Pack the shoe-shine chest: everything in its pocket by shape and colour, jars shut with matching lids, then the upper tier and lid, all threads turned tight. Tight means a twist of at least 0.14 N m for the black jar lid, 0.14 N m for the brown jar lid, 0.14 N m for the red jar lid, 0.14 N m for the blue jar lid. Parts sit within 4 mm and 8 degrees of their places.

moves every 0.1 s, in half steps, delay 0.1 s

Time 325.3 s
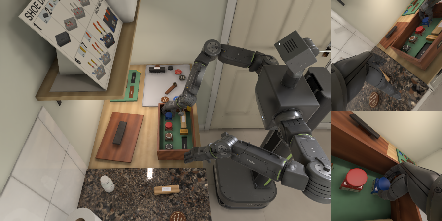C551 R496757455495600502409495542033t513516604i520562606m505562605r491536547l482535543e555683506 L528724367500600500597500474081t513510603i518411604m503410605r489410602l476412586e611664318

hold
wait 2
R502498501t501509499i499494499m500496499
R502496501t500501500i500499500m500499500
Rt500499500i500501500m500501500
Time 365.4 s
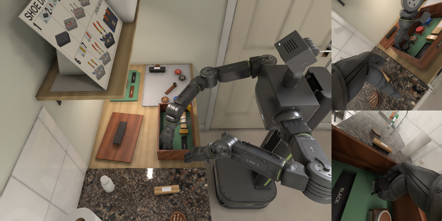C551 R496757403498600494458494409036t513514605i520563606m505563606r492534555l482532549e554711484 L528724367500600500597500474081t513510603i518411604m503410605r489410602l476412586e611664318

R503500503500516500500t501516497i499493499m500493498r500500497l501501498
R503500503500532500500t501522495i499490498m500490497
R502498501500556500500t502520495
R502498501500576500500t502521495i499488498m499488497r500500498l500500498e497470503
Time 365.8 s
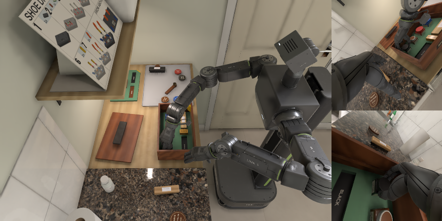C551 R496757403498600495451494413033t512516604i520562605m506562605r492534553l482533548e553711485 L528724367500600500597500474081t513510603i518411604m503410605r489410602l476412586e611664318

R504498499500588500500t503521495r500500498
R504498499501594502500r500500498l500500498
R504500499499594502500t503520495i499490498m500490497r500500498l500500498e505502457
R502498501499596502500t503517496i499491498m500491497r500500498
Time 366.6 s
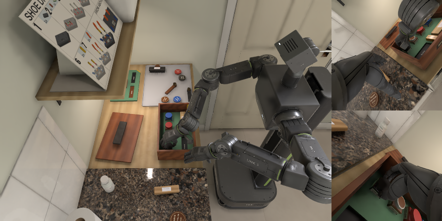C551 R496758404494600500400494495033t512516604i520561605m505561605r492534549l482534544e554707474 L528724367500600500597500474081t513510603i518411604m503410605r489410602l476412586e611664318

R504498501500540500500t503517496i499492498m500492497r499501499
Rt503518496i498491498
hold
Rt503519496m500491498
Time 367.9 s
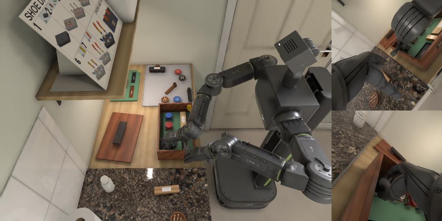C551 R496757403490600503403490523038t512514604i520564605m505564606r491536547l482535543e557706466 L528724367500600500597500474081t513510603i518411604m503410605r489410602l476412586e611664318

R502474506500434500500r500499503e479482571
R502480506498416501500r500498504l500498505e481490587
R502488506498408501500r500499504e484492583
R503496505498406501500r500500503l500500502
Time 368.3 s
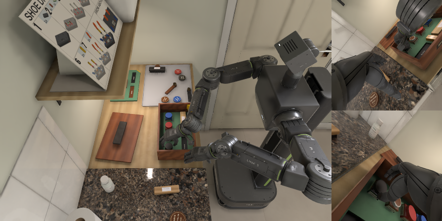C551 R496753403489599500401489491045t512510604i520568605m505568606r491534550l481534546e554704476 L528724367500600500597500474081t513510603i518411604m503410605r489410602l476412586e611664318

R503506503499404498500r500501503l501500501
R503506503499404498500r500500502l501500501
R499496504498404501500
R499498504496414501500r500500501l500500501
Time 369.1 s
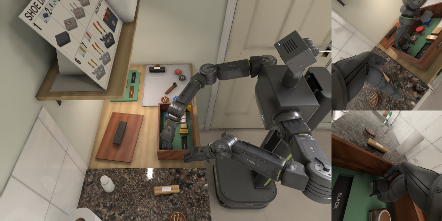C551 R496755404495599491453490412046t512510604i520569605m505568606r491534555l482533550e553710488 L528724367500600500597500474081t513510603i518411604m503410605r489410602l476412586e611664318

R502504501508496498500
R502502501509500496500t500505500i500495500m500495500
Rt500504500i500495500m500496500
Rt500504500m500499500
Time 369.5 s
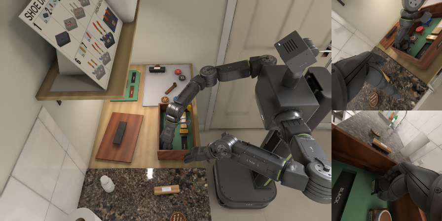C551 R496757404497600493458493410038t513514604i520564606m506564606r491534555l482533550e553711485 L528724367500600500597500474081t513510603i518411604m503410605r489410602l476412586e611664318

Rm500497499
R503500503500508500500t501512498i500495499m500494498r500500498l501500498
R502500501500522500500t502520495i499491498m500490497
R502500501500544500500t502521495i499490498r500500498e495476505
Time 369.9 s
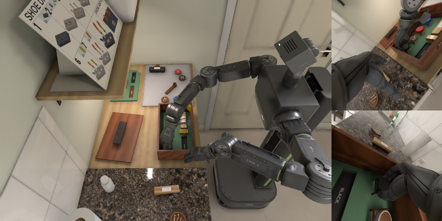C551 R496757403498600495457494410035t513515605i520562606m505563605r491534555l482533549e553710485 L528724367500600500597500474081t513510603i518411604m503410605r489410602l476412586e611664318

R502500501500566500500t502522495i499489498m499488497r500500498l501500498
R504500501500582500500r500500498
R504500501498592501500t502521495r500500498l500500498
R502500499499596502500t502519495m500489497r500500498l500500498
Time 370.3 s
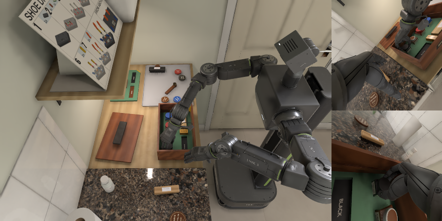C551 R496758404497600497431495428032t512517604i520561605m505562605r492534552l483533547e553706486 L528724367500600500597500474081t513510603i518411604m503410605r489410602l476412586e611664318

R502498501499596502500t503517496i498491498m500490497r500500498
R502498501501596502500t503515497i498492498m500491498r500500498l500500498
R502500501500596500500t503514497m500492498r500501498l500501498
R502500501500588500500r500501498
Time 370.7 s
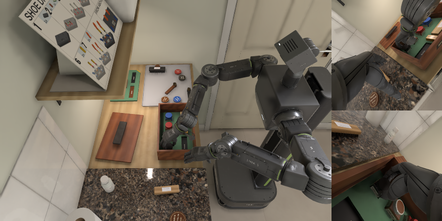C551 R496758404494600499403494475033t512516604i520561605m505562605r492534550l482533545e553704479 L528724367500600500597500474081t513510603i518411604m503410605r489410602l476412586e611664318

R504500501500574500500
R504498501500552500500t502518496r500501499l500501499
Rt502519495i499491498m500491497
Rt502520495r500501499
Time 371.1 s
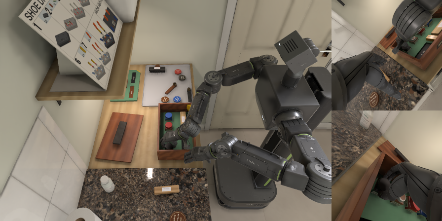C551 R496758403494600501402494519033t513515604i520561605m505561605r492535548l482534543e556705467 L528724367500600500597500474081t513510603i518411604m503410605r489410602l476412586e611664318

R505500503500504500500
hold
Rt502519496
Rt502514497i499493499m500493498
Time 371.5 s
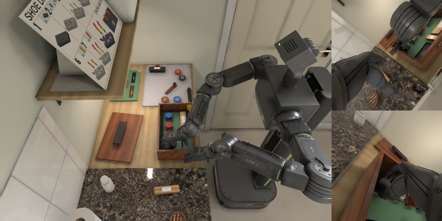C551 R496758403494600501403494524033t512516604i520561605m505562605r492536547l482535543e557705465 L528724367500600500597500474081t513510603i518411604m503410605r489410602l476412586e611664318

R502496501501500502500t500505500i500497500m500497500
R504496501502500506500t500499500i500501500m500501500
R504496501502500508500t500499500i500501500m500501500
R504494501502498508500t500498500i500502500m500502500
R503484503502486506500t500498500i500502500m500502500
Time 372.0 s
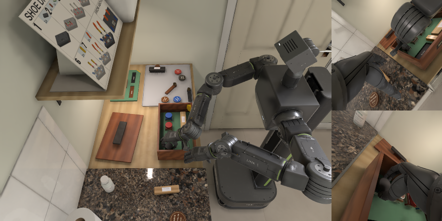C551 R496757403492600502403491524037t512514604i520563606m505564606r492536547l482535543e557705465 L528724367500600500597500474081t513510603i518411604m503410605r489410602l476412586e611664318

R503474503501468504500t501495500i500505500m500506500r500499501l500500501e488498540
R502472506501444502500t501496500m500504500r500498503l501498502
R502476506500424500500r500499505l500499504
R502484506498412501500t500499500r500499504l500499503
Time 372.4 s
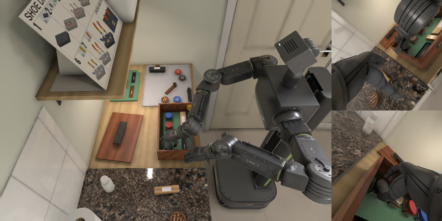C551 R496754403489599501401489503045t513510604i520568606m505568606r492534549l482534544e555704471 L528724367500600500597500474081t513510603i518411604m503410605r489410602l476412586e611664318

R503492503498406501500
R503500503498404501500r500500502l500500503e492506566
R503506503498404501500r500500502
R501502504498406501500
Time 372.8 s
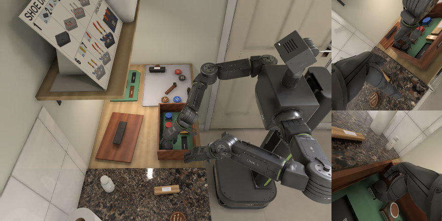C551 R496753403491599496413490452046t513509604i520568606m505568606r492534553l482533548e553705484 L528724367500600500597500474081t513510603i518411604m503410605r489410602l476412586e611664318

R499496504498408501500r500500502
R499506502498420501500l501500501
R499522502496438501500
R501526502498462501500
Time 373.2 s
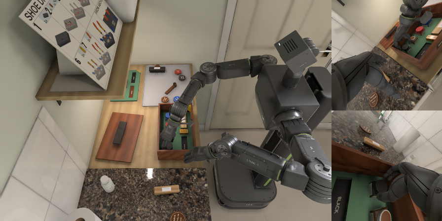C551 R496754404494600492447490416046t513509604i520568606m505568606r492534555l482533549e553707489 L528724367500600500597500474081t513510603i518411604m503410605r489410602l476412586e611664318

Rt500503500i500497500m501496500
R502508501506492498500t500505500i500495500m501494500
R502502501509498496500t500505500
Rt500505500i500494500m500495500
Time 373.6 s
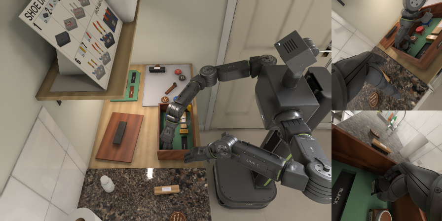C551 R496757404496600492458491410040t513512604i520565606m506564606r492534555l482533550e553711487 L528724367500600500597500474081t513510603i518411604m503410605r489410602l476412586e611664318

R502500501t500504500m500498499
R502500501502500499500t500503500i500498500m500497499
R503500503502502499500t501511498i499496499m499494498r500500499l500500499
R503500503500516500500t501519496i499492498m499491497r500500497l500500498
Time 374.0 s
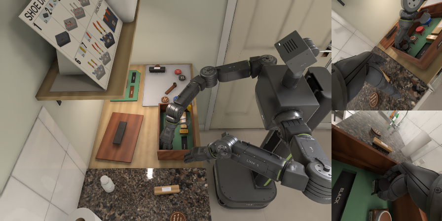C551 R496758403498600495458494410036t513514605i520562606m506562605r492534555l482533550e553710484 L528724367500600500597500474081t513510603i518411604m503410605r489410602l476412586e611664318

R503500503500532500500t502521495i499490498m499489497
R504498501500556500500t502521495i499489498m500488497l500500498e497468511
R504498501500576500500r500500498l500500498
R504498501500588500500r500500498
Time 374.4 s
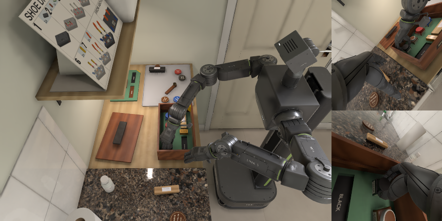C551 R496758404497600496440495420033t512516604i520561605m505561605r492534552l482533547e553708486 L528724367500600500597500474081t513510603i518411604m503410605r489410602l476412586e611664318

R502500501498594501500t503520495r500500498l500500498
R502500501499596502500t503518496i498490498m500489497r500500498
R502498501499596502500t503516497i498491498m500490497r500500498l500501498
R502498501501596502500t502515497i499492498m500491497r500500498
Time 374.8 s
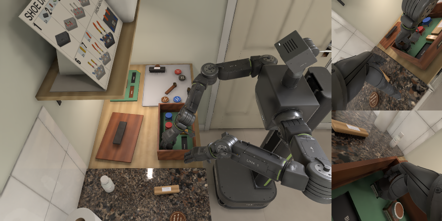C551 R496758403495600498408495462033t512516604i520561605m505561606r492534550l482533545e553703482 L528724367500600500597500474081t513510603i518411604m503410605r489410602l476412586e611664318

R504498501500594500500t502514497l500501498
R504500501500582500500i499493499m500492498r499501499
R504500501500564500500l500501499
R505498503500540500500t505516497
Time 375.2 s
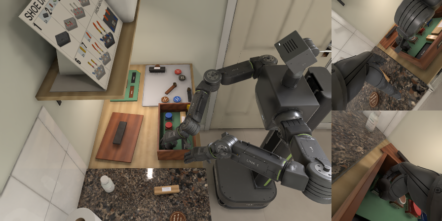C551 R496758403494600501401494512033t510515604i521561605m506562605r492534548l482535543e555704470 L528724367500600500597500474081t513510603i518411604m503410605r489410602l476412586e611664318

Rt507515497r500501499
hold
Rt508513498r500501499
Rt509513498
Rt509512498
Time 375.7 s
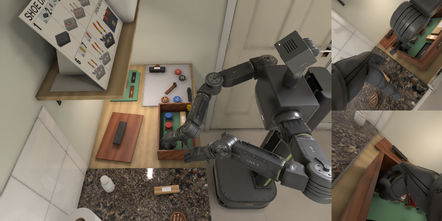C551 R496758403495600501403494524033t509516604i521561606m506562606r492535547l482535543e557705465 L528724367500600500597500474081t513510603i518411604m503410605r489410602l476412586e611664318

R504498501501502502500t504506499i499496499m499496499
R504496501501502504500t499500500i500499500m500500501
R504496501502502508500t499499500i500501500m500501500
R504496501502500508500t500499500i500502500m500502500
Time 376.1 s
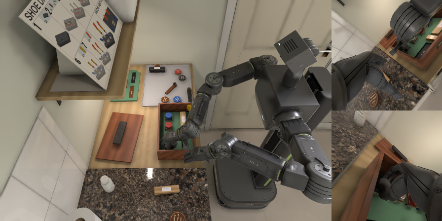C551 R496758403494600502403494524034t510515604i521562606m506562606r491536547l482535543e557705465 L528724367500600500597500474081t513510603i518411604m503410605r489410602l476412586e611664318

R505490503502494508500t500498500i500502500m500502499
R503478503501482504500t500497500i500503500m500503500
R503472503501464502500t502495500i500506499m500505499r500499503l500498502
R503474503500444500500t503497500l500499502
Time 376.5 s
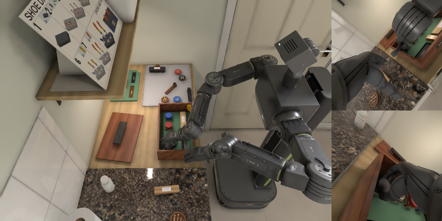C551 R496756403490599503403489521039t509513604i521564606m506565606r491536547l482535543e556704466 L528724367500600500597500474081t513510603i518411604m503410605r489410602l476412586e611664318

R503480503498432501500i499503499m500502499r500498504l501498505e482502573
R502488506498424501500i499501500r500499504l500500503e484512574
R502502506498430501500t501500500l500500502
R501520504498440501500r500500503l500500501
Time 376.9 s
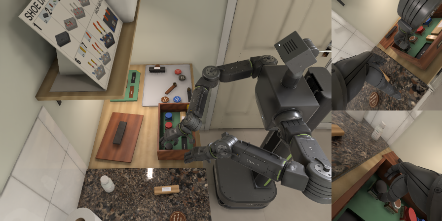C551 R496753403489599499402489486046t512510604i520569605m506569605r492534551l482533547e553703478 L528724367500600500597500474081t513510603i518411604m503410605r489410602l476412586e611664318

R503530503498458501500i500499500l500500501
Rr500500502l500500501
R502512501501490498500t501506500i500494500m499495500l501499502
R501506502504498493500t500512500i500489500m499489500r500500501
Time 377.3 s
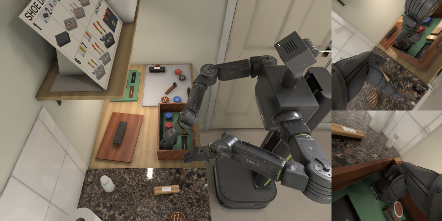C551 R496757403490599496409489459046t512510604i520569605m506569605r492534554l481534548e553707484 L528724367500600500597500474081t513510603i518411604m503410605r489410602l476412586e611664318

R500504500504500491500t500512500i500488500m500488500
R500500500502500493500t500504500i500499500m500499500
R502500501t502520495i499493498m500493497r500500498l500501499
Rt504537486i498485496m499486494l500500498
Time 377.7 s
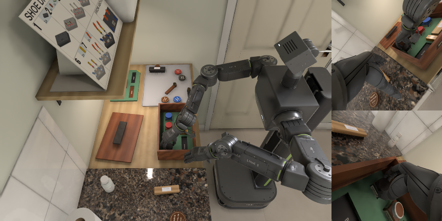C551 R496758403494600497410493458034t512515605i521561606m505562606r492534555l482532550e553707483 L528724367500600500597500474081t513510603i518411604m503410605r489410602l476412586e611664318

Rt506542480i497480494m499481492r500500497
Rt505540481l501500498
R501498502500508500500t506542480i497476493m500477491r500500498l501501498
R501498502500520500500t506541480i497476492r500500498
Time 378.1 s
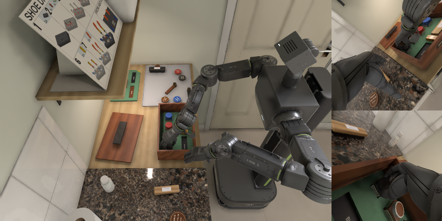C551 R496758403495600498410494458031t512519604i520562605m504563605r492533553l482533548e553707483 L528724367500600500597500474081t513510603i518411604m503410605r489410602l476412586e611664318

R501498502500538500500r500500498l500500498
R501498502500556500500t507541480i497478493m501479491r500500498l500500498
R501500502501562502500t508540482i498479494m501480492r500500498
R501498504501558502500t510539483i498480494r500500498l500500498
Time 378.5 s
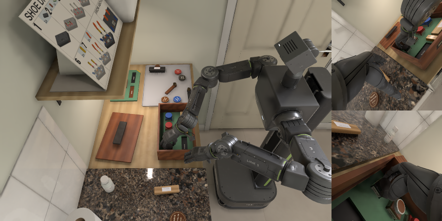C551 R496758403495600499404495474031t508518604i520561605m505562605r492533550l482533545e553707479 L529724367500600500597500474081t513510603i518411604m503410605r489410602l476412586e611664318

R501498504501542502500t512538483i497482494r500501498l500501499
Rt514536485i496483495m498480493l500501499
Rt514534486i496484495m497481493
R502498506500504500500t515533487i496485495m497482493r500501499l500501499
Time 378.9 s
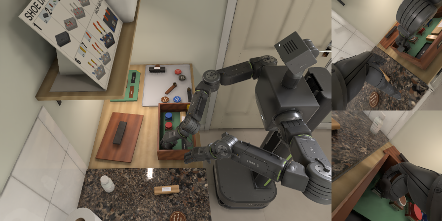C551 R496758403494600500400494500030t506518604i522559605m507563605r492534548l482534544e555707473 L528724367500600500597500474081t513510603i518411604m503410605r489410602l476412586e611664319

Ri496485496
Rt516532488m499483494
Rt512526492i497488497m500487496
R501498504t504509499i499496499m500495499
Rt499500500i500500499m500501500
R502496501500502506500t500499500i500501500
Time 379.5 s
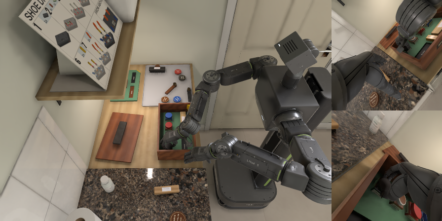C551 R496758403494600500400494501032t507517604i522560605m505563605r492535547l482535543e555707472 L528724367500600500597500474081t513510603i518411604m503410605r489410602l476412586e611664319

R504496501499502511500t501499500i500502500m500502500
Rt501499500i500502501m500503500
R504494501500500506500t502494500i499505500m500505500r500500501l500500501
R502476501t505490500i498510500m500509500r500499503l500499503
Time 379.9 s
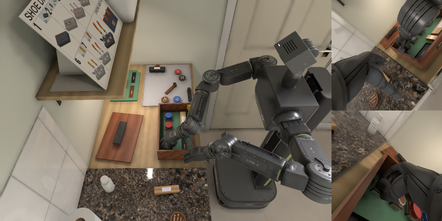C551 R496757403490600500400490502037t506515604i523563605m505565606r492535547l482535543e555707473 L528724368500600500597500474081t513510603i518411604m503410605r489410602l476412586e611664319

R502454501t505493500i498507500m500506500l501497504
R503420503499500498500t504497500i499503500m500502500r500499506l500498504
R501398504500500494500t502501500i499500500l500500502e499430496 Le498500499
R501404502500500485500m500498500l500500501e502422485
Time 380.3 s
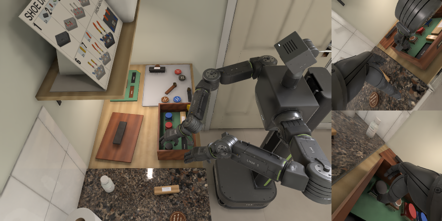C551 R496751403489599500401489502052t511507604i521571605m505572606r492534551l482533546e554704473 L528724367500600500597500474081t513510603i518411604m503410605r489410602l476412586e611664318

R501424502501500481500t501501500r500500502l500500503e507428480
R501456502500500484500e505460480
R501478502e506478490
Re502494493
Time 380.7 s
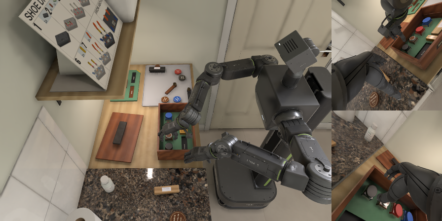C551 R496738403498600501400498502050t512508604i520570605m505570606r492534555l482533549e555693472 L528724367500600500597500474081t513510603i518411604m503410605r489410602l476412586e611664318

hold
hold
hold
B500498504
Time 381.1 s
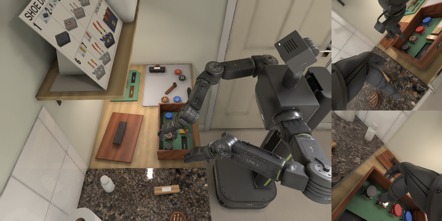C551 R496737403500600500400500502049t512508604i520570605m505570606r492534555l482533550e555692471 L528724367500600500597500474081t513510603i518411604m503410605r489410602l476412586e611664318

B499494517
B499489535
B498485551
B498482561
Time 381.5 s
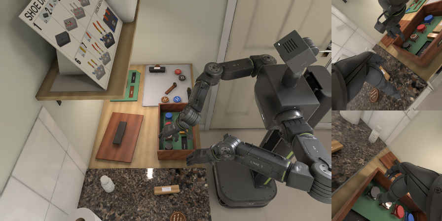C551 R498737398500600500400500497049t512508604i520570605m505570606r492534555l482533550e553692469 L532724364500600500598500479081t513510603i518411604m503410605r489410602l476412586e617664319

B498481564
B499482560
B499485550
B499489535
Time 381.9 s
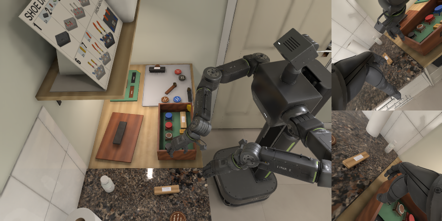C551 R509737380499600500402499479049t512508604i520570605m505570606r492534555l482533550e550692459 L548723352500600500600500497081t513510603i518411604m503410605r489410602l476412586e640664323

B499495517
hold
hold
hold
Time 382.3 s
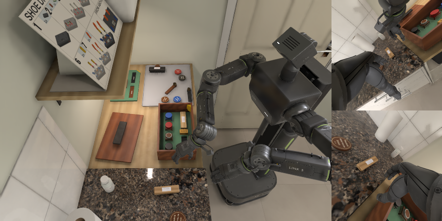C551 R513737374500600500404500472049t512508604i520570605m505570606r492534555l482533550e549692456 L554724349500600500600500503081t513510603i518411604m503410605r489410602l476412586e648664326

hold
hold
hold
R503498503
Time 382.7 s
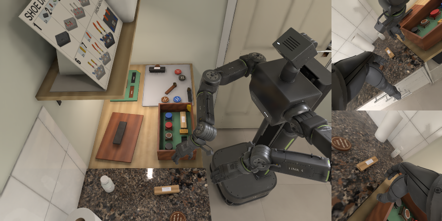C551 R513737374500600500404500472049t512508604i520570605m505570606r492534555l482533550e549692456 L554724349500600500600500503081t513510603i518411604m503410605r489410602l476412586e647664326

hold
hold
hold
R501476512
R498458525500502500500t500503500i500497500m500498499e493470514
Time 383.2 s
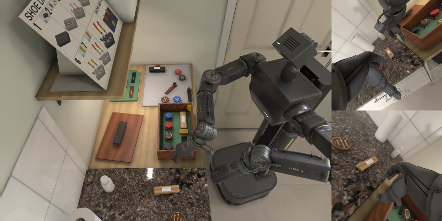C551 R513737374500600500404500472049t512508604i520570605m505570606r492534555l482533550e549692456 L554724349500600500600500503081t513510603i518411604m503410605r489410602l476412586e647664326

R491454560501508502500t501507500m500497499e479460553
R482466600499514502500t500502500i500498500e466448585
R476488632499518504500t501507500i500496500m500496500e466432610
R472504654499520504500t500499500i500499500m501500500e479412619
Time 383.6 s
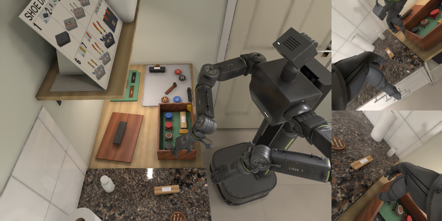C551 R511731381498600500403498476043t513512604i520568605m505568605r492534555l482533550e546686463 L554724349500600500600500503081t513510603i518411604m503410605r489410602l476412586e647664326

R470514663501522502500i500501500e490418620
R471516667501522502500i500502500e500428618
R471518667501522502500t500498500i500501500e501452617
R471518667501522502500e502472621
